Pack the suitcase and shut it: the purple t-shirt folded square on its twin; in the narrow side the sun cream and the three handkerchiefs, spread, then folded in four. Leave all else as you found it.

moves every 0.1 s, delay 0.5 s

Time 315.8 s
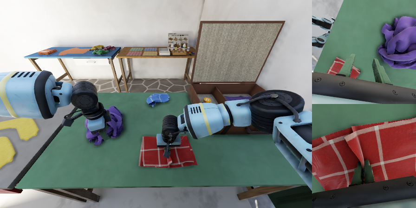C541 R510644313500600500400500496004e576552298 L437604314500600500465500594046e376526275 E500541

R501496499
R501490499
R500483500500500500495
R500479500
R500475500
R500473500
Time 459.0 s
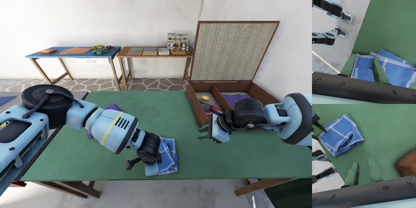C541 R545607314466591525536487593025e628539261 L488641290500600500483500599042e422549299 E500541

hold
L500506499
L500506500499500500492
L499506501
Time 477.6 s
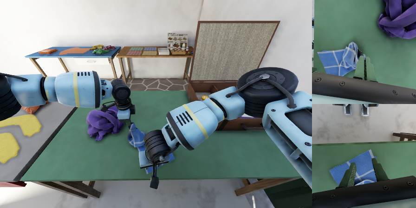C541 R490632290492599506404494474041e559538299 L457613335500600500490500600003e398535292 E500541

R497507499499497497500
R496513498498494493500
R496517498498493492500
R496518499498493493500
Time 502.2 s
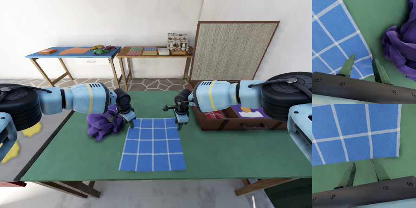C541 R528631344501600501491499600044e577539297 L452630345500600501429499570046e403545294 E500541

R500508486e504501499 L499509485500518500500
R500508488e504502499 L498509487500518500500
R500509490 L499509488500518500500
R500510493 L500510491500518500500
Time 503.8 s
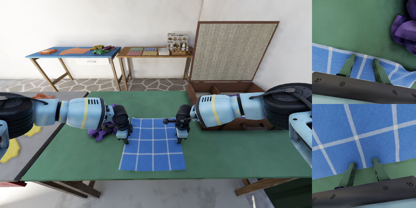C541 R528644331500600501499499600044e582546297 L450644331500600501499499600045e397550292 E500541

hold
hold
R501505499499500500492 L499505500500500500493
hold
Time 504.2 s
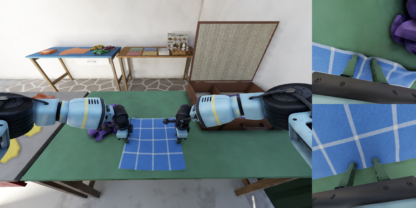C541 R528644331500600501499499600044e582546297 L450644331500600501499499600035e397550292 E500541

hold
hold
R500505499499500500494 L499505501499499500493
hold
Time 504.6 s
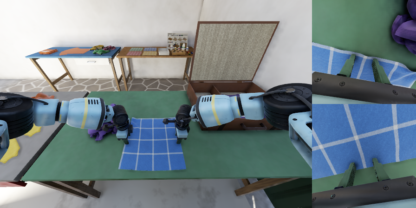C541 R528644331500600501499499600044e582546297 L450644330500600501499499600044e397550292 E500541

R500505499499500500493 L499505499500500500494
hold
R501505499500500500493 L499505499499500500493
hold
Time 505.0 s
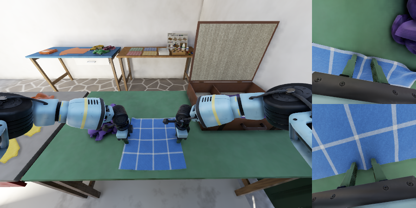C541 R528644331500600501499499600031e582546297 L450644330500600501499499600031e397550292 E500541

R501505499499500500494 L499505500499500500493
hold
R501505500499500500496 L500505499499500501496
hold
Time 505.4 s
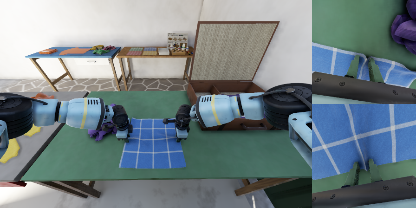C541 R528644331500600501499499600018e582546297 L450644330500600501499499600019e396550292 E500541

L500505499500499500500
R500505499500500500495
L499505499499500500500
hold
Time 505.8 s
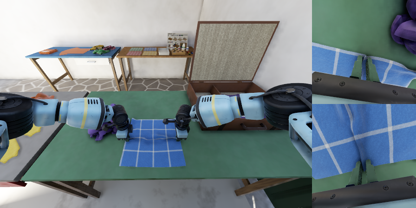C541 R528644331500600500499500600007e582546297 L450644331500600501499499600007e397551292 E500541

hold
hold
hold
hold
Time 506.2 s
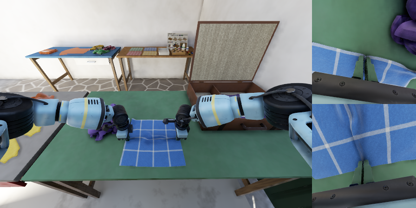C541 R528644331500600501499499600002e582546297 L450644331500600501499499600006e397550292 E500541

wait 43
L500504499
R501504499
R501503499 L500503499
L500502499500500500495
R500502499
hold
hold
hold
hold
hold
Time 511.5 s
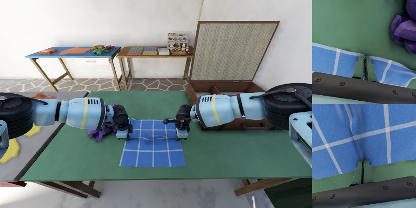C541 R528644331500600501499499600002e582546296 L450643330500600501499499600006e397550292 E500541

R501492499 L499492499
R501480498 L499481499e496486499
R500469499 L500469499e495479498
R500465498 L501465498e494479496
R501462499 L501462498e493479495
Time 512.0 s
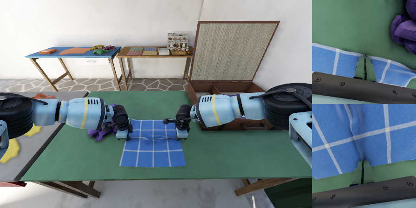C541 R528644330500600501499499600002e582546296 L450643330500600501499499600002e397550292 E500541

R501462499 L501462497499500500500e494480495
R501461496 L501461495e493480494
R501457494 L502457494e493478493
R503457489 L502458489e493478492
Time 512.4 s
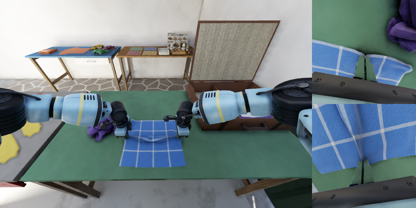C541 R528636330500600500499500600002e585541295 L450636329500600501499499600002e395545291 E500541

R504457486 L502458486e492477490
R504467483 L503466484e495481492
R504478480 L504478481
R505490475498500499500 L504490474499500501500
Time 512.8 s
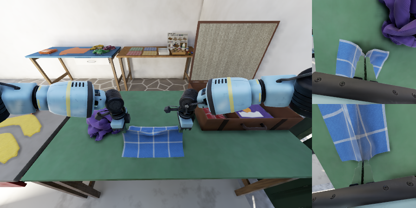C541 R529619329500600501499499600002e588531292 L451618328500600500499500600002e392536288 E500541

R504495468 L504495467498500500500
R505500458497500500500e513493489 L504500457497500500500e493494493
R506500451497500500500e515492487 L505500450497500500500
R506501447497500500500e513494488 L506500447497500500500
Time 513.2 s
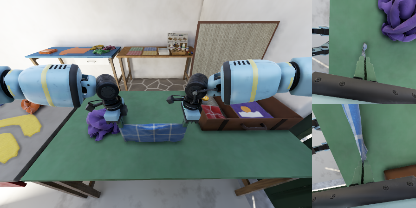C541 R530601323499600501499499600002e594521288 L452601323501600501499499600002e389526285 E500541

R507502448497500500500e512497489 L505501448497500500500
R506499456497500500500e510496490 L504499456498500500500
R505502463497500500500e508498493 L504502463497500500500
R504509470497500500500 L504509470496500500500
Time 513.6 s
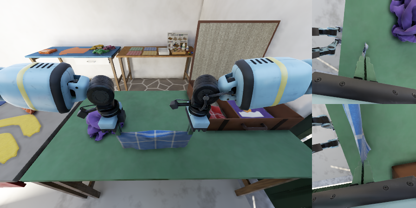C542 R532598309500600498499502600002e599517283 L454598308500600498499502600002e386523281 E500541

R503517477497500500500 L504517477496500500500
R503529482496500500500 L503529481496500500500
R502537485496500500500 L503537484497500499500
R503539488497500500500 L503539488497500499500
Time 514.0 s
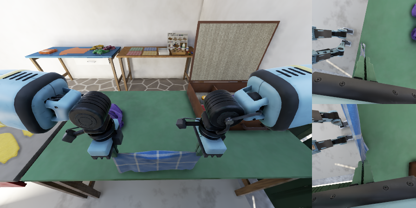C541 R534599290500600495499505600002e605515278 L456598289500600496499504600002e384521280 E500541

R502536493498500500500 L503536493497500500500e510521512
R502530503498500500500e502529507 L503530503498500500500
R503524513498500500500 L503524513499500500500
R502521524 L503520524499500500500
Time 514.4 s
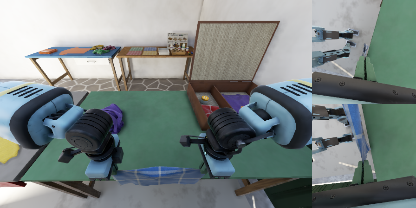C541 R536606276500600490499510600002e606519279 L458605275500599490499510599002e387524283 E500541

R502520532499500500500 L502520532498500500500
R501517537498500500500 L502518536
R501516538 L502516538499500500500
R501515538e491508507 L502514538
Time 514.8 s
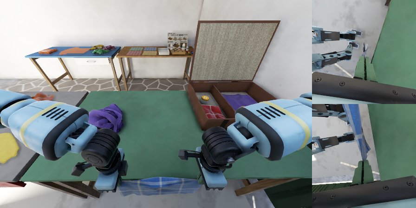C541 R537620273500599486499514599002e605531283 L459619272500599486499514599002e391534287 E500541

R502513538e490507507 L503513538
R501511539e489508507 L503513538
R501511540e487510508 L502512539
R501510539e487510508 L501510539
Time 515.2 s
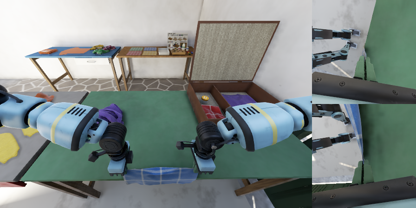C541 R538629284500599484499516599002e604537286 L460629283500599484499516599002e393540290 E500541

R501509536e487510507 L500509536
R500506534e487509506 L501505534
R499505531501500501500e487508506 L501504532501500499500
R499506530 L500506530501500500500
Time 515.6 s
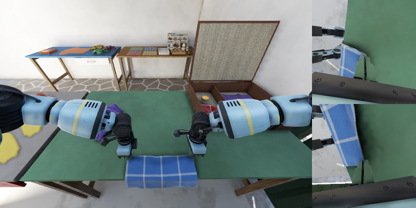C541 R539635301501598483499517598002e599541289 L461635300500598483499517598002e397545292 E500541

R500504530502500500500 L500504529502500500500
R500502528 L500503527
R499503523502500500500 L500503524e514504504
R500503519 L500502519501500500500
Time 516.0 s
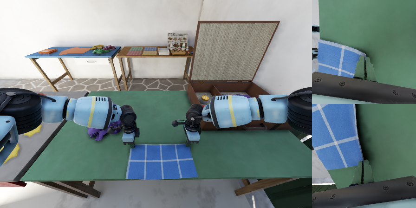C541 R539640320501598483499517598002e593546292 L461639319500599483499517599002e403549294 E500541

R500501514 L500501513502500500500
R500500507501500500500 L500500506
L500500502
hold
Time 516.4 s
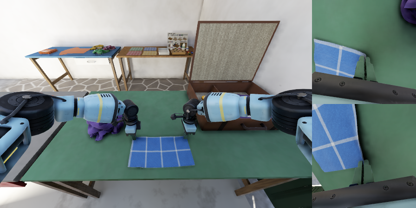C541 R539641332500599484499516599002e587550294 L461641331500599485499515599002e408553296 E500541

hold
E499500
E485500
E458500
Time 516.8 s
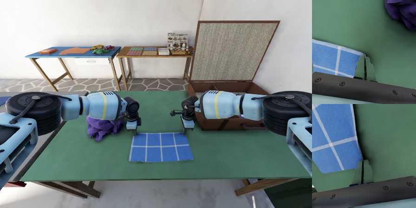C541 R539642338500599486499514599002e584551295 L461641337500599486499514599002e412553297 E500541

E424500
E393500
E370500
E357500
E357499
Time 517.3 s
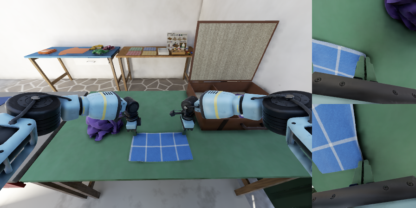C541 R538642338500599486499514599002e584551296 L461641337500599486499514599002e412553296 E500541

E368499
E391500
E423500
hold
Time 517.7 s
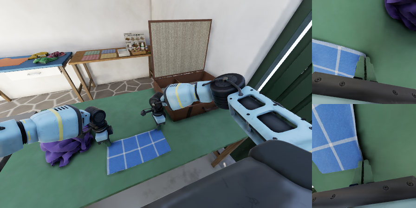C541 R490642346506599487459514590002e549551325 L419641314506599487459514590002e390553257 E476541

hold
hold
hold
hold
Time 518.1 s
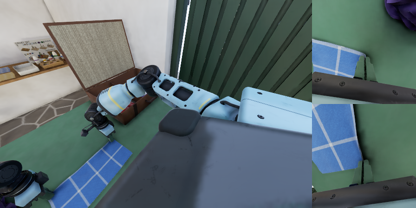C541 R424642324512599492416514553002e485551339 L382641257512599493416514553002e390553194 E443541

hold
hold
E504500
E522500
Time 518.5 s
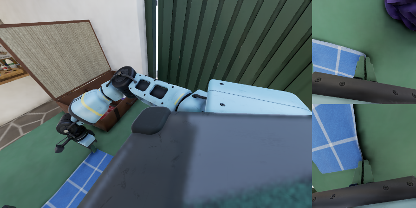C541 R410642312513599494409514540002e468551336 L379641241513599495409514540002e396553179 E434541

E551500
E585500
E614500
E635500
E645500
E642500
E627500
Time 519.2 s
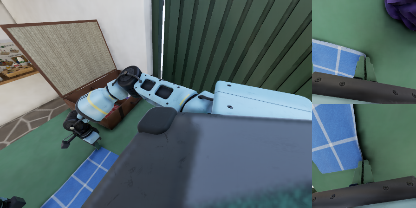C541 R417642319512599493413514547002e477551338 L381641250512599494413514547002e392553187 E439541

E600500
E566500
hold
hold
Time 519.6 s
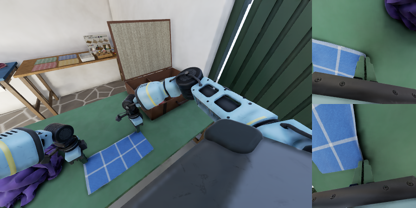C541 R476642345507599488449514585002e537551331 L409641305507599488449514585002e387553245 E470541

hold
hold
hold
hold
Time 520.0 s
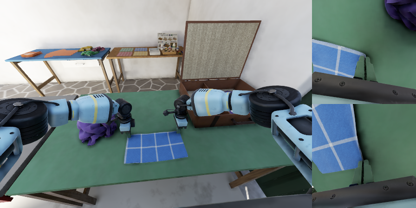C541 R533642340501599486494514599002e581551300 L456641335501599486494514599002e408553293 E497541

R500500500500500500510 L500500500500500500510
R500500500500500500507 L500501500500500500507
R500501500500500500506 L500501500500500500507
R500501501 L500501501
R500501501500500500514 L500501501500500500514
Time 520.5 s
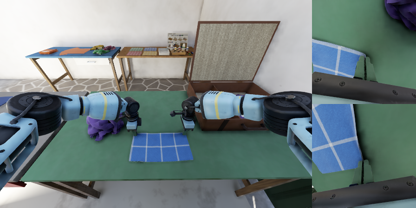C541 R539642338500599486499514599002e585551295 L461641337500599486499514599002e412553297 E500541

hold
R500501501 L500500501
R500500507503500500500 L500500507503500500500
R500500514506500500500 L500500515506500500500
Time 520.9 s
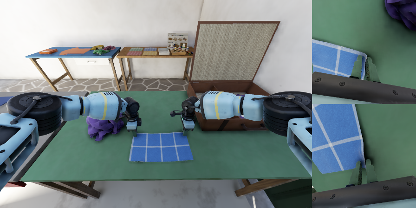C541 R539642338500599486499514599012e585551295 L461641337500599486499514599012e412554297 E500541

R500500519508500500500 L499500519508500500500
R500500520509500500505 L499500520509500500505
R499496514507497500500 L499496513507496500500
R497489506503491500507 L499489502504490500506
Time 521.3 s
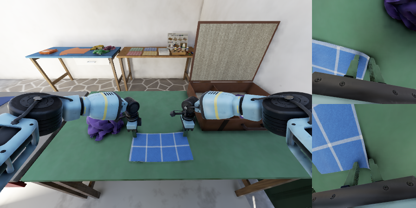C541 R539643339500599487499513599026e584552295 L461642338500599487499513599026e412554297 E500541

R495482501500487501500 L499481493501486500500e492482499
R493475499498486501505 L500474488500484500505
R492475499498486500500 L500474486500484500500
R490481498499486500500 L500480484499485500500
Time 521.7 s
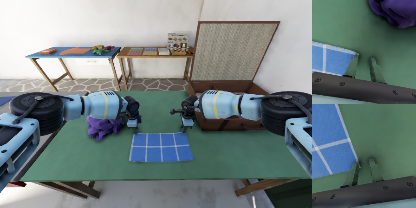C541 R539642346500600498498502600031e583552296 L461642346500600498499502600031e413554297 E500541

R489488498499485501500 L500487483500485500500
R488494498498484501503 L501494481501484500503
R487499497497483501500 L503499477501483500500e493490497
R485501495498482501500e489501503 L505500475502482499500e494489497
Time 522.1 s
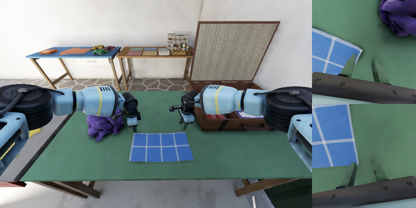C541 R537634347500600498480502598040e583548296 L461633343500600501477499597041e409547297 E500541

R484500494498482502500e490500503 L506500472502482499500e494491497
R483499493498482502504e490501503 L507500470502483499503e496492498
R483500493498482502500e490502502 L509500469502483499500
R482500493498483502500 L511499470502483499500
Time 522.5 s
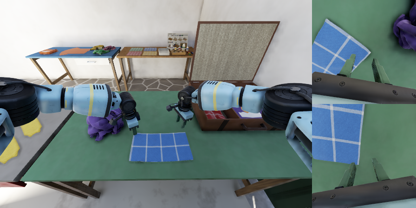C541 R532629346500600495457504590043e581546296 L461628334500600502455499589044e404541295 E500541

R482500493498483502500 L512500471501483499500
R482501493498482501503 L513501474501483499504
R483500493498482501500 L514500478502482499500
R484500494498483502500 L515500483502482499500
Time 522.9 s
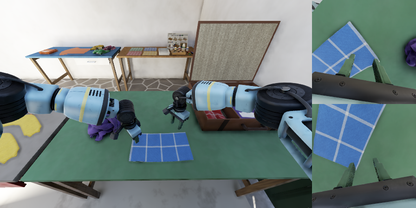C541 R524629343499600492434506575047e577546298 L464628322501600506433496574047e402537293 E500541

R485501495498483502500 L518501487502484499500
R485502495499484502500 L522502490501485499500e520502506
R485503496499486502500 L527504491501485498500e526504507
R484504496499486503500 L533505493501485498500e530508507
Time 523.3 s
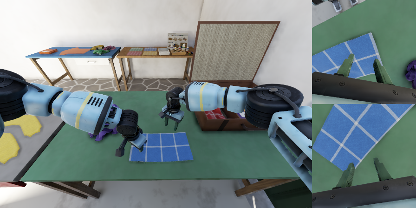C541 R517629341499599489418506557050e571548299 L469628311501600508418496557051e404535294 E500541

R485506495499486503500 L535507494501486498500e533512507
R486504497499486502500 L536507495502486498500e534511505
R489506497499486502500 L532507495502486498500e530512503
R491503498499487503500 L526505498502486498500e525509501
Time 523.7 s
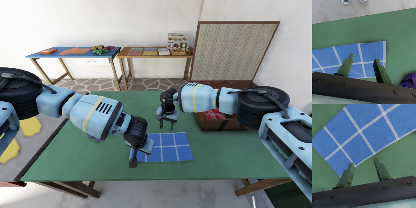C541 R510630339500599486405505532050e566550299 L478629305500599512405496532051e411537296 E500541

R495504498499490502500 L517504499501490498500
hold
L501500500
L500500500500500500500
